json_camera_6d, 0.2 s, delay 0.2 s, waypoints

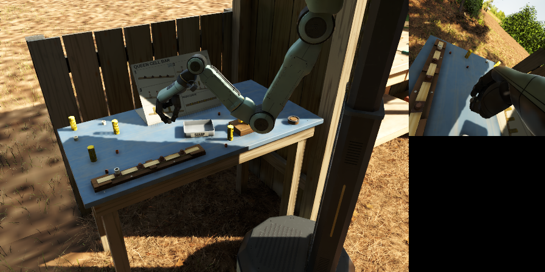R -147 -76 1390, 2 84 54, -100 1 2, 9, tips 20 43 148, 31 72 150, 8 70 149, -13 52 68. Base. Camera 1641, -2 -85 -53
{"arm": {"position": [-0.147, -0.076, 1.390], "rotation": [-0.008, 0.537, -0.843, -1.000, 0.013, 0.017], "gripper": 0.009, "thumb": [0.020, 0.043, 0.148], "index": [0.031, 0.072, 0.150], "middle": [0.008, 0.070, 0.149], "ring": [-0.013, 0.052, 0.068]}, "base": [0.000, 0.000, 0.000]}

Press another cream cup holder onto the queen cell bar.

{"arm": {"position": [-0.192, -0.027, 1.316], "rotation": [-0.003, 0.533, -0.846, -1.000, 0.011, 0.011], "gripper": 0.000, "thumb": [0.021, 0.053, 0.145], "index": [0.030, 0.066, 0.148], "middle": [0.008, 0.066, 0.148], "ring": [-0.013, 0.050, 0.068]}, "base": [0.001, 0.000, -0.001]}
